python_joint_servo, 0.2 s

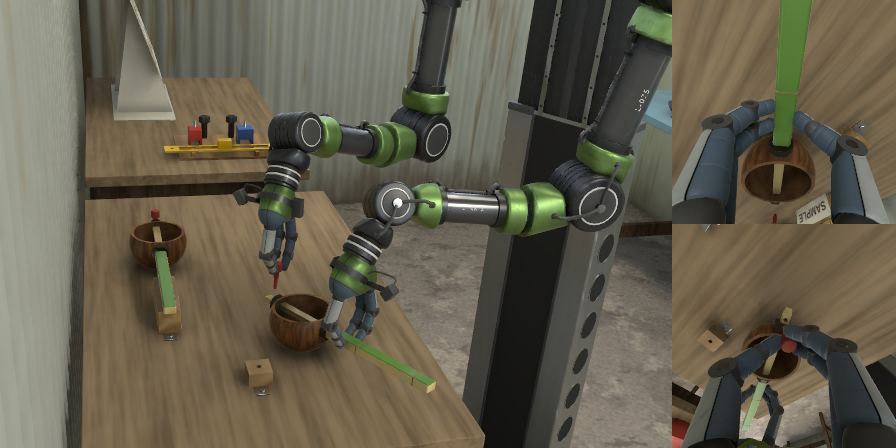R joints 2 -3 109 18 -71 153, 505 -204 132, 0 0 -100, -91 -42 0, 4, tips 0 -10 144, 12 9 146, -12 15 146. L joints -35 6 88 -25 -61 -139, 502 -24 68, 1 0 -100, 100 0 1, 15, tips 0 17 144, 12 -16 146, -12 -16 146. Torso joints 729. Base. Camera 1388 734 798, -68 -61 -41, -69 72 7
right.servo_j([0.036, -0.046, 1.905, 0.315, -1.231, 2.665])
right.gripper.move(0.004)
right.move_thumb(0.000, -0.010, 0.144)
right.move_index(0.012, 0.009, 0.146)
right.move_middle(-0.012, 0.015, 0.146)
left.servo_j([-0.613, 0.113, 1.534, -0.440, -1.073, -2.433])
left.gripper.move(0.015)
left.move_thumb(0.000, 0.017, 0.144)
left.move_index(0.012, -0.016, 0.146)
left.move_middle(-0.012, -0.016, 0.146)
torso.move(0.729)
base.move(0.000, 0.000, 0.000)

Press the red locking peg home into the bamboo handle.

right.servo_j([0.050, -0.028, 1.875, 0.338, -1.253, 2.652])
right.gripper.move(0.000)
right.move_thumb(0.000, 0.006, 0.136)
right.move_index(0.012, -0.003, 0.140)
right.move_middle(-0.012, -0.002, 0.139)
left.servo_j([-0.613, 0.113, 1.535, -0.438, -1.073, -2.433])
left.gripper.move(0.001)
left.move_thumb(0.000, -0.013, 0.129)
left.move_index(0.012, 0.010, 0.134)
left.move_middle(-0.012, 0.013, 0.130)
